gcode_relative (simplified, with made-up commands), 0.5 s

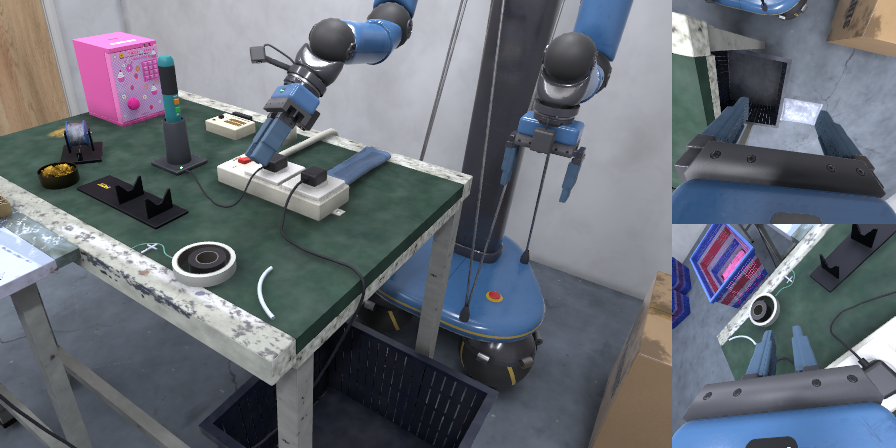R 754 -133 874, 71 -13 -70, -46 -83 -31, 26. L 435 235 809, 0 0 -100, 0 100 0, 94. Camera 1307 390 1210, -71 -47 -52, -57 82 4

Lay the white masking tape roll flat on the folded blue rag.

T1 G91 G1 X48.8 Y4.8 Z2.0 A-21.5 B-5.8 C15.3 S25.7
